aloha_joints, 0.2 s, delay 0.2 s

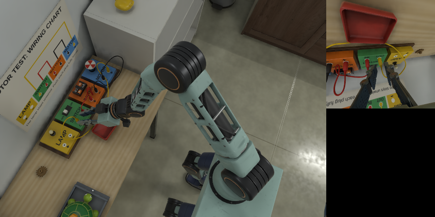R joints 23 48 10 120 -38 -36 3, 621 -17 89, 72 27 -64, -34 94 1, 25. Torso joints 389. Base. Camera 237 204 1140, 10 -35 -93, -91 -40 5
[0.394, 0.841, 0.182, 2.088, -0.669, -0.620, 0.054, 0.18, 0.389, 0.000, 0.000, 0.000]

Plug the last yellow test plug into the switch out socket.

[0.495, 0.635, 0.222, 2.246, -0.778, -0.586, 0.138, 0.31, 0.389, 0.000, 0.000, 0.000]
